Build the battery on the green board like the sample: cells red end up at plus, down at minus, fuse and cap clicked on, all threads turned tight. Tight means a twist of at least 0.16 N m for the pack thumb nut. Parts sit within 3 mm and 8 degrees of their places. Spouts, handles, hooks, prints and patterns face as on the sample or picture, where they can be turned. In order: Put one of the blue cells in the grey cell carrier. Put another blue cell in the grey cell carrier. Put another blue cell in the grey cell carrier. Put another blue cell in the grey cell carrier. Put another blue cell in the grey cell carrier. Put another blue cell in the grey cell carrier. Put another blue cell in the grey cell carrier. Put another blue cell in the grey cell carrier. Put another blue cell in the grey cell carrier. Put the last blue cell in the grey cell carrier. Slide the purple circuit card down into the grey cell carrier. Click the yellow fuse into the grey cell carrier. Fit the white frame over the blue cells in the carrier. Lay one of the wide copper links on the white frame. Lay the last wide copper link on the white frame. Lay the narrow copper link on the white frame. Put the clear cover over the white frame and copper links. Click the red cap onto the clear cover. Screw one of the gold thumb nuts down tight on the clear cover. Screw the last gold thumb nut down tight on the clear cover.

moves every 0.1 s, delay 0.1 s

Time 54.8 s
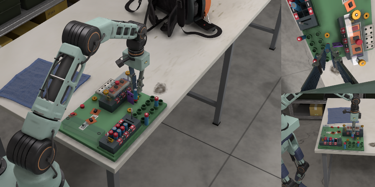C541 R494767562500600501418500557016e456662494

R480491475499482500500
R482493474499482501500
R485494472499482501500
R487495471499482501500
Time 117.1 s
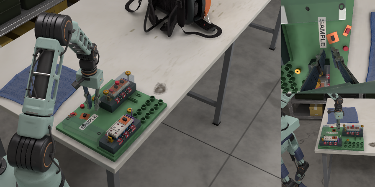C541 R448786554500600500406500535021e436654494

R482500488500495500500
R486501491500497500500
R492501495500498500500
hold
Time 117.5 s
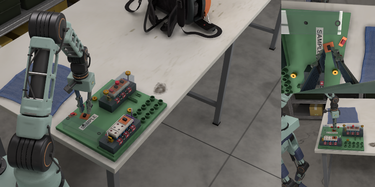C541 R440786549500600500404500528021e433651491

hold
hold
R500505500500501500500
R500510500500502500500
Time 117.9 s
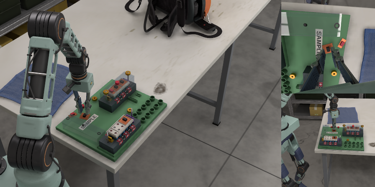C541 R439787549500600500404500527021e433651491

R500512500
R500510500500501500500
R500506500
R500502500
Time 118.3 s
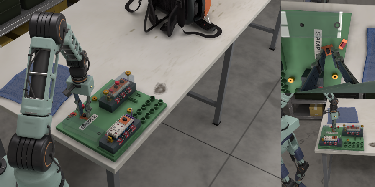C541 R439791549500600500404500529021e433653494

hold
R500500500500500500486
R500500500
hold
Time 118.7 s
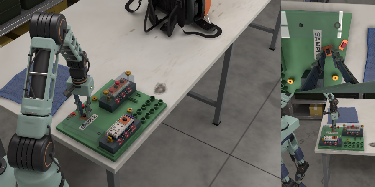C541 R439792549500600500404500529021e433653494

hold
hold
hold
R500500500500500500496
R500500500500500500504
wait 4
R503492498500497500500
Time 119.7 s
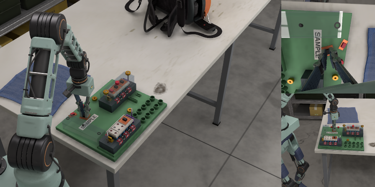C541 R439792549500600500404500529011e433653494

R507485495500494500500
R512483489500489500500
R517485485500484500500
R520486484500482500500
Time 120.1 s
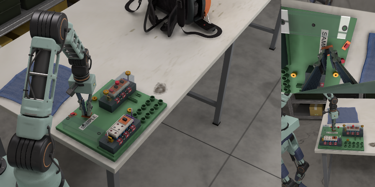C541 R443786545500600500401500517011e435650490

R520486484499482500500
R519486484499482500500
R519486484499481500500
R520486483499481500500
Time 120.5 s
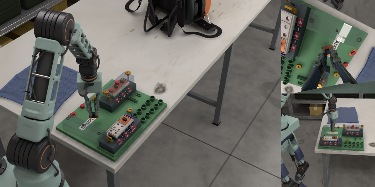C541 R452780538500600500401500489011e441645482

R520486483500482500500
R519487484500482500500
R519488484499481500500
R520489484499481500500
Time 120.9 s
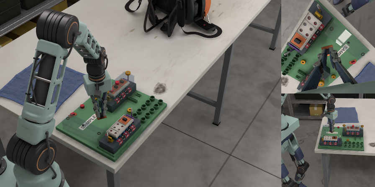C541 R460774531500600501408500461011e445641473

R520491484500482500500
R519494483500482500500
R519497483499482500500
R520500484499482500500
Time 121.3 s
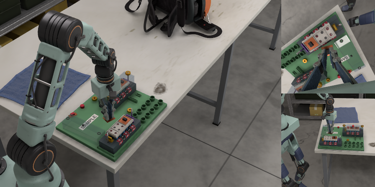C541 R469770523500600500422500437011e448638465

R520501484499482500500
R516502486500484500500
R512503490500488500500
R507502495
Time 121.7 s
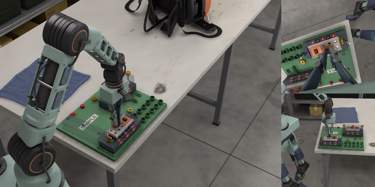C541 R476771517500600500440500420011e452638461

hold
R500499500500500499500
hold
R500500500
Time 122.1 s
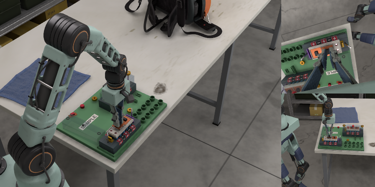C541 R477771516500600500443500418011e453638461

R500503501
R499506500500499500500
R499507500
R500507500
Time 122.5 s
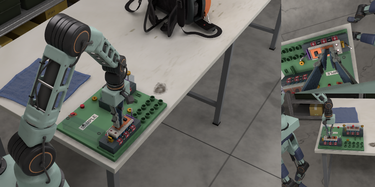C541 R477773516501600500444500417011e453638461

hold
hold
hold
hold
R500500500500500501510
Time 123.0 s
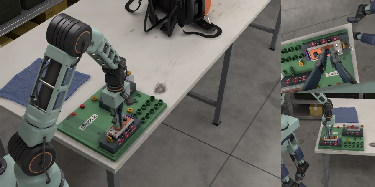C541 R477774516501600500444500417011e454639462

R500500500500500501506
hold
hold
hold
hold
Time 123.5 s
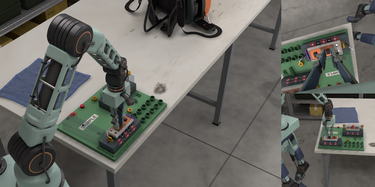C541 R477774516500600500444500417017e455639462

R500493500
R499486500500500500510
R493485504500502499500
R486489510500504499500
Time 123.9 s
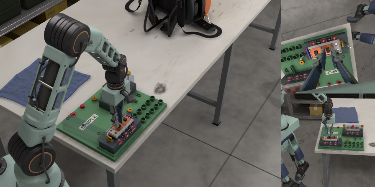C541 R477770516500600500443500418021e453638461

R472496518500506500500
R461501526500508501500
R456505530500510500500
R455507530500510500500
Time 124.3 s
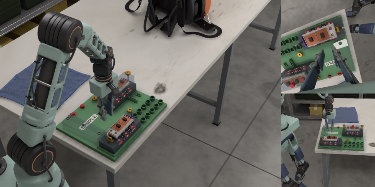C541 R463769525500600500435500424027e448637464

R455508529501510500500e484507524
R455509529501510500500e482509525
R455510529501510500500
R456511528500509501500
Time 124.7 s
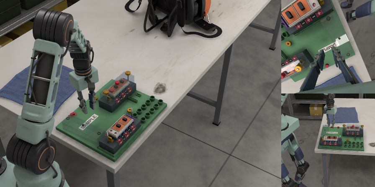C541 R444773538501600500424500435027e442641475

R460511526501509501500
R465513523501508500500
R477516515501505500500
R489519507
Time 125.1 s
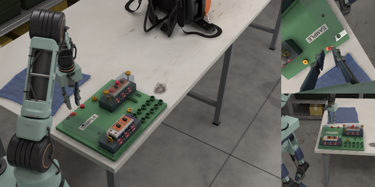C541 R427778549501600500417500445027e435647486

R497520503
R499518501
R500511500
hold
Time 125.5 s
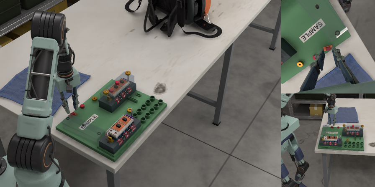C541 R426786551500600500416500446027e434651492

hold
hold
R501505500500502500500
R501510499500503500500
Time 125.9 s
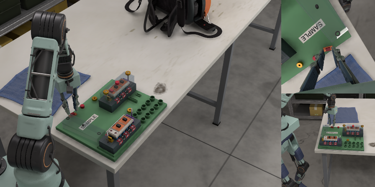C541 R426787551500600500416500446027e434652492

R500512499
R500510499
R500506500
hold
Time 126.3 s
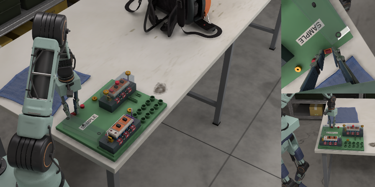C541 R426791550500600500415500448027e434654494

hold
R500500500500501500485
hold
hold
hold
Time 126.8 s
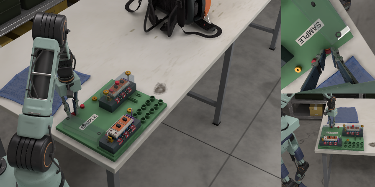C541 R426791550500600500414500448017e434654495

hold
hold
R500499500500500500493
R500499500500500500504
R500500500
